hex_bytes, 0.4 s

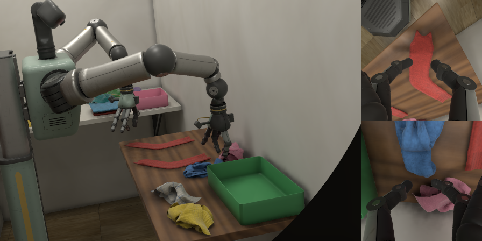R 92 617 1711, 0 100 0, -41 0 91, 32, tips 0 -25 145, 23 100 131, 0 24 146, -23 99 133. L -273 593 2067, 0 100 -1, 47 1 88, 30, tips 0 25 145, 23 -103 129, 0 -23 147, -23 -100 131. Base. Camera 686, -3 27 96, 100 9 0

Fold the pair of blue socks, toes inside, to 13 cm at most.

7E07F98087FF8037EAA718007E780080080080080081E800800800800800800800800800800C2F800800800800800800800800800800800800800800800
